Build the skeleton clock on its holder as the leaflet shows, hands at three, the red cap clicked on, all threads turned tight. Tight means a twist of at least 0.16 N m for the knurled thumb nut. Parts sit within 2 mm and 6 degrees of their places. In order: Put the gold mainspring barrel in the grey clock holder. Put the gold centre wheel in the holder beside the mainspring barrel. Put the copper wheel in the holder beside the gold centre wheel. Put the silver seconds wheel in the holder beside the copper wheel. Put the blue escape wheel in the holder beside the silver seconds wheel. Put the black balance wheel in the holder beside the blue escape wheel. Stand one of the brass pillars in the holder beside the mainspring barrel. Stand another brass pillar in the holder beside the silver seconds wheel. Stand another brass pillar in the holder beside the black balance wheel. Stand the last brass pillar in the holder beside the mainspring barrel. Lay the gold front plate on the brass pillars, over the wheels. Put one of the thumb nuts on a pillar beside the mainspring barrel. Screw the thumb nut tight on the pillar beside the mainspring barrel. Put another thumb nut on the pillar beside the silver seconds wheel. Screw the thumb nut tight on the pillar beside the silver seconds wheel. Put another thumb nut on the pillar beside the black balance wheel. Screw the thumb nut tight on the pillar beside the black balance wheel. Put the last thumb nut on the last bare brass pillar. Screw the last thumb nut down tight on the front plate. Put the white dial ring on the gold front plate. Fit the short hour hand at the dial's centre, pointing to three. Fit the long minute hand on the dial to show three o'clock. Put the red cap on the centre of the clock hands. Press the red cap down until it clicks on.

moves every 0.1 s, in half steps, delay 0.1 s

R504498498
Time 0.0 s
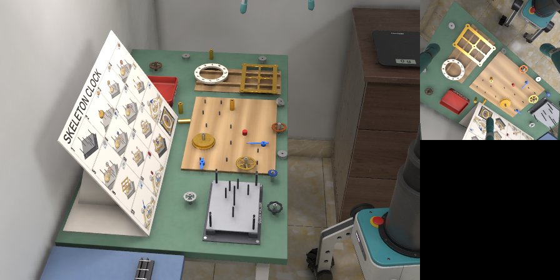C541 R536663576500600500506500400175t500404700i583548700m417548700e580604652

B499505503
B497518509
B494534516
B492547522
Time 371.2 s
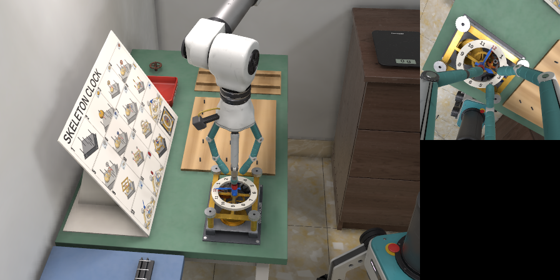C541 R507712468500600500504500600027t500480700i517510700m483510699e541627550

R503512499
R503516499t500499500
R503520499
R502524501503500499500
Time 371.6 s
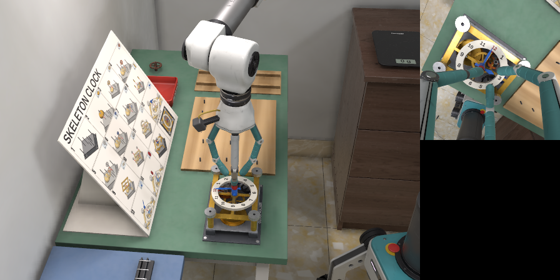C541 R507713468500600499504501600027t500481699i517510700m483510699e540628550

R502528501t500497501
R503528502t500496502
Rt500495503
Rt500494504
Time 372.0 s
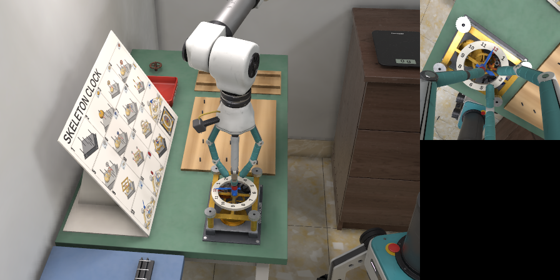C541 R507713467499600498504502600025t500483697i517510700m483510699e540629550

Rt500493504
Rt500492504
R502528504t500491504
R502526504t500491505
R502514504t500490505
R502502504t500489505
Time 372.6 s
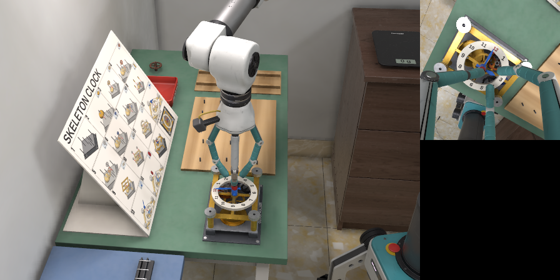C541 R507713467499600498504502600025t500483698i517510700m483510699e540629550

R503492502
R503486499t500490503
R503486488
R503490476
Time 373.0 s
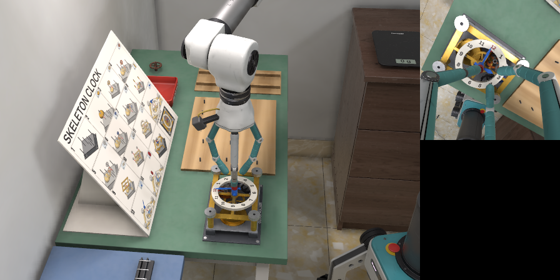C541 R507712468500600500504500600032t500473702i517510700m483510699e541628550

R504500470t500505498
R503512472t500507497
R503520480t500507497
R502522489
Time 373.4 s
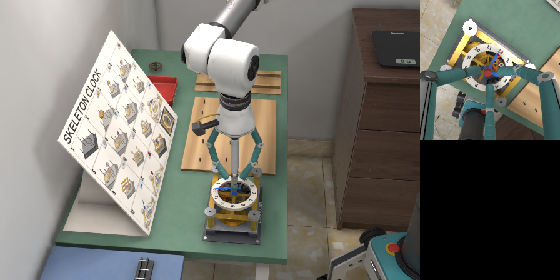C541 R507712464500600500504500600029t500477700i517510700m483510699e541628546

R502516497
Re499504497
hold
hold
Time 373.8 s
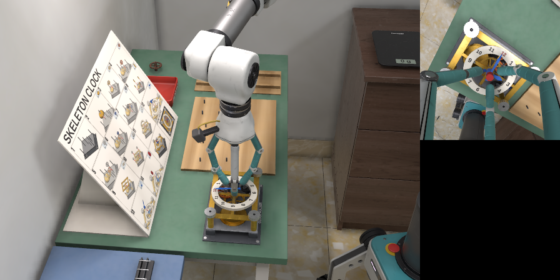C541 R507715463500600500504500600028t500479699i517510700m483510699e541630545

hold
Rt500502500i498499500m502499500
Rt500508500i496497500m507496500
Rt500510500m504498500
Rt500504500i496497500m504498500
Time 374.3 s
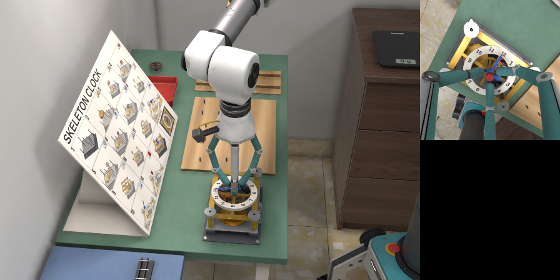C541 R507715463500600500504500600019t500484699i515508700m487508699e541629545

Rt500503500i495498500m503498500
Rt500501500i499500500m500499500
Rt500502500i499500500m501499500
Ri500500499
Rt500503499i499499499
R501496498
hold
R503494499
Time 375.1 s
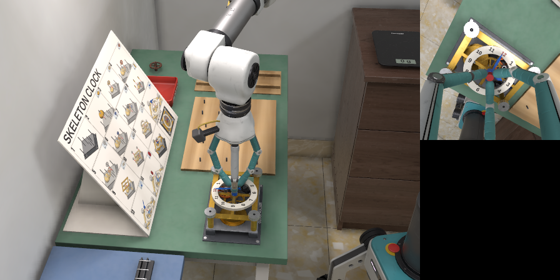C541 R507715463500600500504500600012t500489699i511506699m489506699e541629545

R503492499
Rt500502500
hold
hold
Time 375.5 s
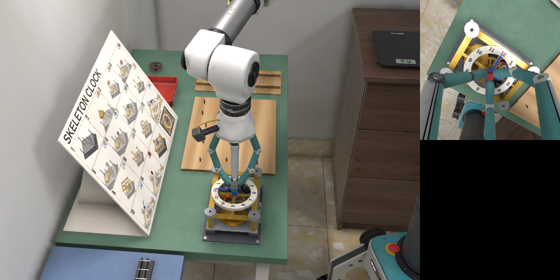C541 R507714463500600500504500600012t500488700i511506699m489506699e541629545

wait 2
Rt500494500i506504501m495503500
Rt500480500i517510501m484510500
Rt500472500i523514501m477514500
Rt500478499i519511500m481511500
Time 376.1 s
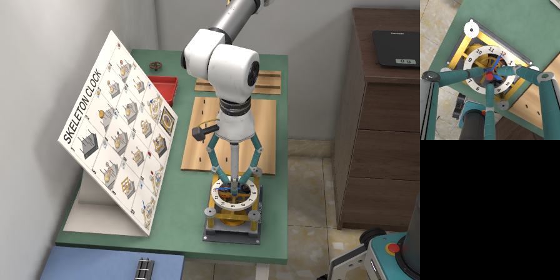C541 R507714463500600500504500600036t500475700i521512700m479512700e541629545

Rm489506500
hold
Rt500499500
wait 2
R503496499
R503486499
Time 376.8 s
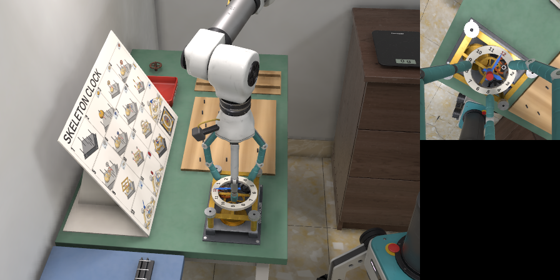C541 R507714463500600500504500600070t500459699i536521700m464521700e541629545

R503472499
R501450498
R501430498
R501410498
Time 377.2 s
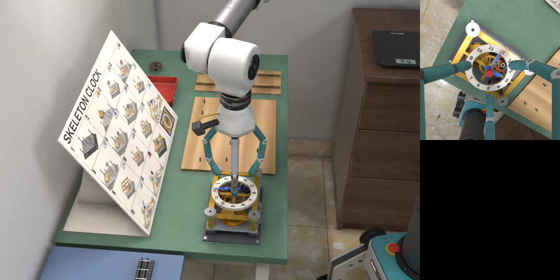C541 R507709463500600500504500600070t500459699i536521700m464521700e541627545

R503396499
R504396498
R504406498
R504428498
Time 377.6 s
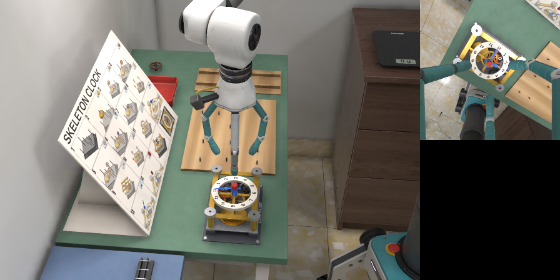C541 R507694463500600500504500600070t500459699i536521700m464521700e542620545

R504446498
R503468499
hold
hold
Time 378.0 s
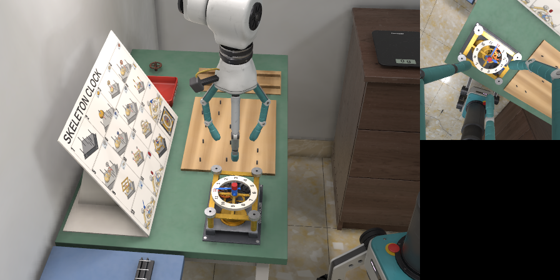C541 R507685463500600500504500600070t500459699i536521700m464521700e543615545

hold
hold
R498516499t500505500i495497500m505497500
R492534502500498500500t500511500i490494500m510494500
R482566506500496500500t500512500i490494500m511494500
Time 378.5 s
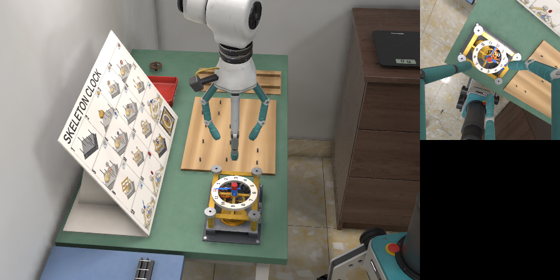C541 R507686463500600500504500600065t500461699i534520700m467519700e543615545

R475586510500492500500t500512500i489494500m511494500e490544501
R473600514500492500500t500504499i494496498m506496498
R471600513500492500500t500516496i479488494m520488494
R477584511500494500500t500503500i498499500m502499500
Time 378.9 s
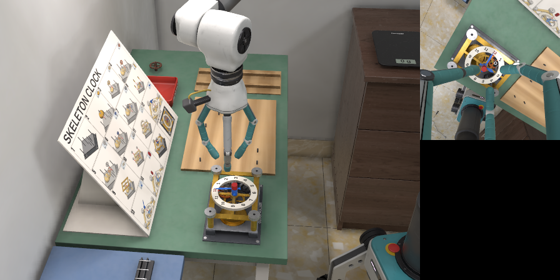C541 R503700465500600500500500600037t500474699i521512699m479512699e542621545

R481564507t500510498i488493497m512493497
R492536502499496502500t500494502i509505503m491505503
Rt500496502
hold
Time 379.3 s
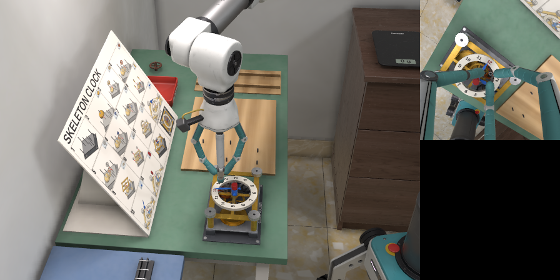C541 R500710466501600500498500600023t500480698i515508698m486508698e541628545

Rm497502501
hold
R503498499
R503506499
R503522499
R502532501
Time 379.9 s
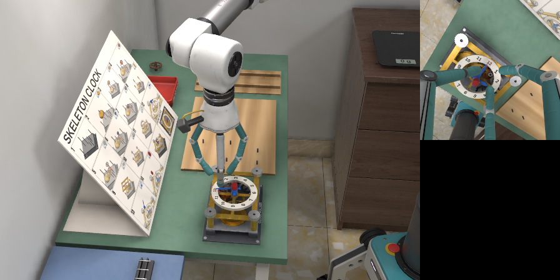C541 R500711466500600500497500600034t500477700i520512699m480512699e541628545

R502532501
R502524501
R502512504
R502504504
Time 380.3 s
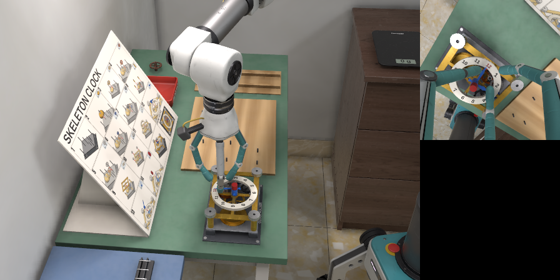C541 R499716467500600500497500600034t500477700i520512699m480512699e541631545

R501498506
hold
hold
R504486498
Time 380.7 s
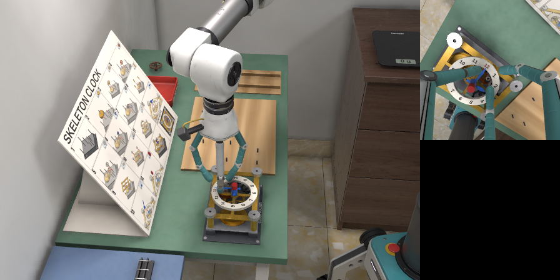C541 R499717468500600500497500600034t500477700i520512699m480512699e540631546

R503468495
R504454493
R504450490
R504460493
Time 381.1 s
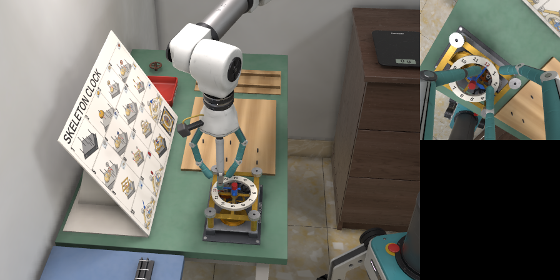C541 R499713468500600500497500600034t500477700i520512699m480512699e541629546

R503474495
hold
hold
hold
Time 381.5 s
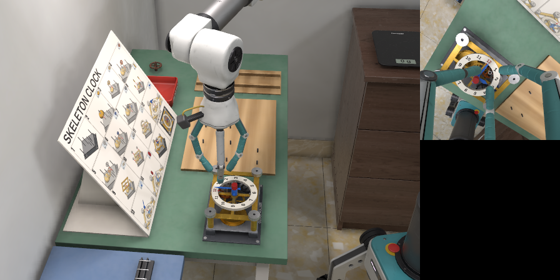C541 R500708467500600500497500600034t500477700i520512699m480512699e541627546

hold
R507484497t500494500i505503500m495503500
R512468496t500489500i509505500m491505500
R520440491t500484500i513508500m487508500
R529420487t500488500i511506500m489507500
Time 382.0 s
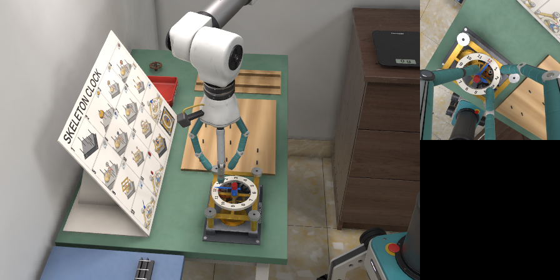C541 R500707466500600500497500600045t500471700i525514699m475514700e541626546

R533406485i507504500m493504500
R535404484
R532418487
R525438490
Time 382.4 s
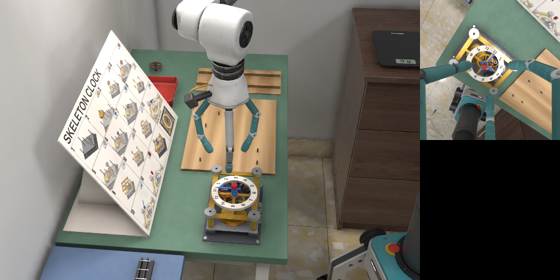C541 R504693464500600500497500600069t500459700i535520699m465521700e542619546

R514462492
hold
hold
hold
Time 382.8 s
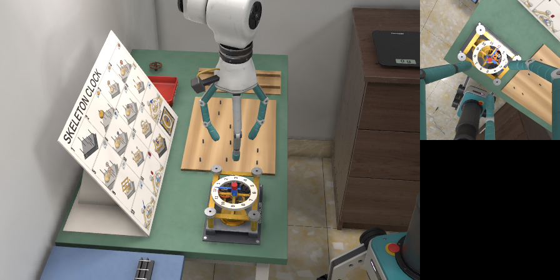C541 R507685463500600500497500600069t500459700i535520699m465521700e543615545

hold
hold
hold
hold
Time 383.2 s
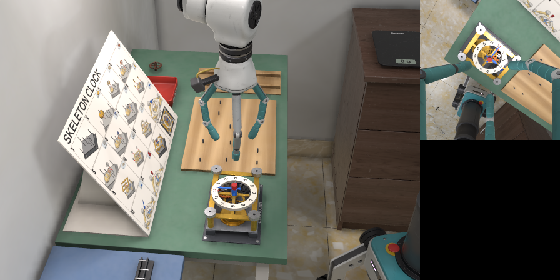C541 R507685463500600500497500600069t500459700i535520699m465521700e543615545

hold
hold
hold
hold
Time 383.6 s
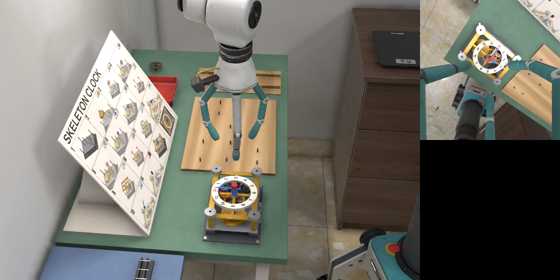C541 R507685463500600500497500600069t500459700i535520699m465521700e543615545

done
